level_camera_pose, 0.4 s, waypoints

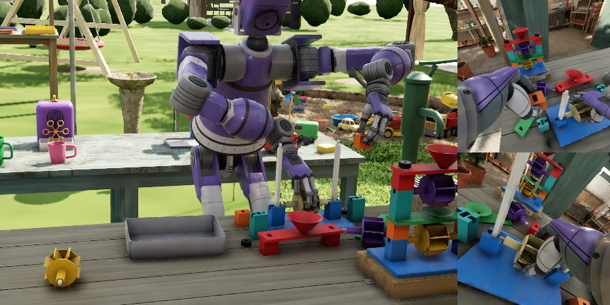R 236 597 1751, 13 98 -14, 32 -18 -93, 56, tips 14 13 124, 24 86 125, 6 80 125, -10 43 56. L 400 420 1810, -38 91 -15, -35 0 94, 25, tips 16 -27 124, 23 -67 125, 6 -67 125, -10 -43 55. Base. Camera 665, 1 25 97, 100 -4 0
R559649688513598486532482407056t500500500i500500500m500500500r500500500 L600605702462591485465500594025t500500500i500500500m500500500r500500500 B500500500

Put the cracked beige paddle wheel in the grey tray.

R559643688513598486532482407041t501520498i499487500m499495499 L600605703462591485464500593010t502481494i499511497m500509497
